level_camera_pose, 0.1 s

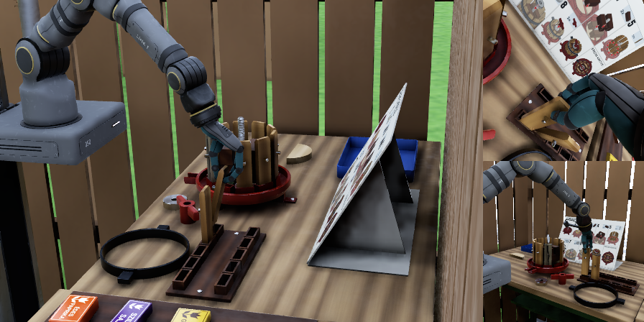R -59 527 1343, -22 97 -5, 94 20 -28, 7, tips 13 29 104, 20 49 105, 5 49 105. Base. Camera 670, -1 35 94, 100 4 0
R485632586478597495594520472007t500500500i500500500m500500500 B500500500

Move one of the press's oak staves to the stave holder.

R485631586480598493595517473000t502513495i499492497m500494498
